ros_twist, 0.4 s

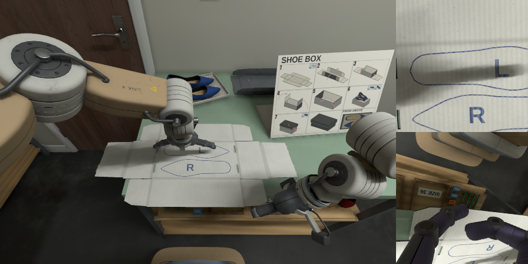R 239 -166 875, 3 36 -93, -29 90 33, 0, tips 0 0 146, 0 11 108. L 470 46 837, 34 1 -94, 0 -100 -1, 126, tips 0 101 127, 0 -102 129. Base. Head 0 50. Camera 98 -2 1369, 64 0 -77, 0 -100 0

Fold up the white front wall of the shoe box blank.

right_twist: {linear: {x: -0.047, y: 0.028, z: -0.051}, angular: {x: -0.03, y: 0.26, z: -0.66}}
right_gripper: {position: 0.000}
right_thumb: {thumb_x: 0.000, thumb_y: 0.000, thumb_z: 0.000}
right_index: {index_x: 0.000, index_y: 0.000, index_z: 0.000}
left_twist: {linear: {x: 0.000, y: 0.000, z: 0.000}, angular: {x: 0.00, y: 0.00, z: 0.00}}
left_gripper: {position: 0.126}
left_thumb: {thumb_x: 0.000, thumb_y: 0.000, thumb_z: 0.000}
left_index: {index_x: 0.000, index_y: 0.000, index_z: 0.000}
cmd_vel: {linear: {x: 0.000, y: 0.000}, angular: {z: 0.000}}
head: {pan: 0.00, tilt: 0.00}
